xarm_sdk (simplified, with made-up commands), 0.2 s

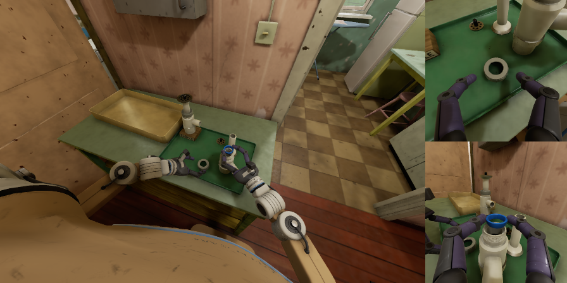R 429 89 159, 65 76 1, 76 -65 2, 36, tips 0 -25 146, 0 27 147. L 376 216 48, 63 -36 -68, -49 -87 0, 73, tips 0 45 146, 0 -45 147. Base. Head 21 50. Camera 87 29 625, 60 23 -77, 36 -93 0
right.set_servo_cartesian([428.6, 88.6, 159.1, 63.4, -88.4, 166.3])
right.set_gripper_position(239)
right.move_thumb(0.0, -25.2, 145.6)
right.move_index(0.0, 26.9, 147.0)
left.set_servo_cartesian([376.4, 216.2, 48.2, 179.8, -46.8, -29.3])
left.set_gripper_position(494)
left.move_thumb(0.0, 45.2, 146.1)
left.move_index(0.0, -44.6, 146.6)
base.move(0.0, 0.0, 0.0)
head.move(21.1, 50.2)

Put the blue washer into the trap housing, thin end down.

right.set_servo_cartesian([427.7, 88.9, 156.7, 57.1, -88.0, 172.6])
right.set_gripper_position(140)
right.move_thumb(0.0, -19.9, 144.1)
right.move_index(0.0, 18.3, 145.2)
left.set_servo_cartesian([376.2, 216.3, 48.1, 179.8, -46.8, -29.3])
left.set_gripper_position(495)
left.move_thumb(0.0, 45.0, 146.0)
left.move_index(0.0, -44.5, 146.4)
base.move(0.0, -0.2, 0.0)
